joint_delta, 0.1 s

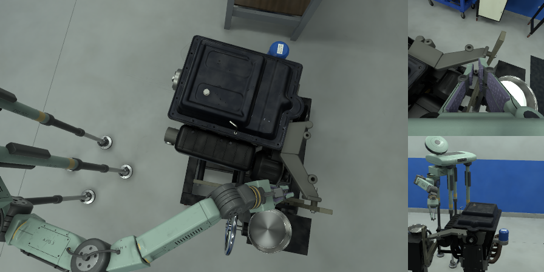R joints -35 112 -108 54 -88 44 29, 640 741 1012, 37 67 -64, 90 -42 8, 10. Torso joints 617. Camera 476 552 1885, -14 9 -99, 56 83 0

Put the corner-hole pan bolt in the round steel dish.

R543504490517491501527498
